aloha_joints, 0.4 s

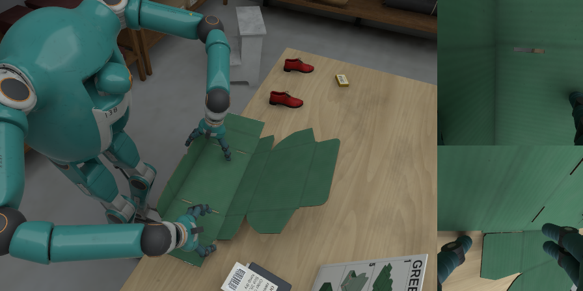R joints 57 69 -58 86 114 -45 -104, 539 -239 842, 26 61 -75, -49 75 44, 82, tips 0 -54 146, 12 44 146, -12 47 147. L joints 85 35 -79 88 -90 83 67, 428 46 829, -18 0 -98, 98 -4 -18, 126, tips 0 78 144, 12 -74 147, -12 -73 147. Torso joints 471. Base. Camera 721 -620 1674, -23 62 -75, 94 34 -1
[1.484, 0.613, -1.375, 1.538, -1.575, 1.449, 1.172, 1.00, 0.000, 0.078, 0.144, 0.012, -0.074, 0.147, -0.012, -0.073, 0.147, 0.987, 1.197, -1.017, 1.509, 1.986, -0.786, -1.819, 0.65, 0.000, -0.054, 0.146, 0.012, 0.044, 0.146, -0.012, 0.047, 0.147, 0.471, 0.000, 0.000, 0.000]

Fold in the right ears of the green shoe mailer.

[1.472, 0.605, -1.380, 1.512, -1.574, 1.444, 1.149, 0.94, 0.000, 0.073, 0.146, 0.012, -0.069, 0.149, -0.012, -0.069, 0.149, 1.012, 1.002, -0.954, 1.191, 2.105, -0.902, -2.152, 0.63, 0.000, -0.049, 0.145, 0.012, 0.048, 0.146, -0.012, 0.048, 0.147, 0.470, 0.000, 0.000, 0.000]
